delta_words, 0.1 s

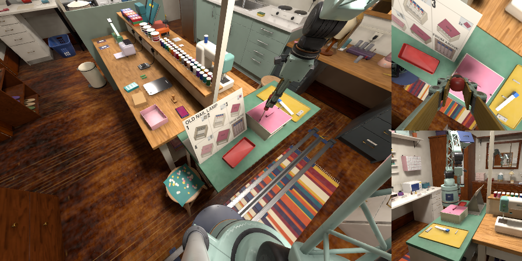R 405 491 510, 0 100 0, 50 0 87, 31. Base. Camera 1565, 0 84 55, 100 0 0

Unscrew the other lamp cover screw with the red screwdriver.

R right 1 away 1 cw 21 close 31 B500500500
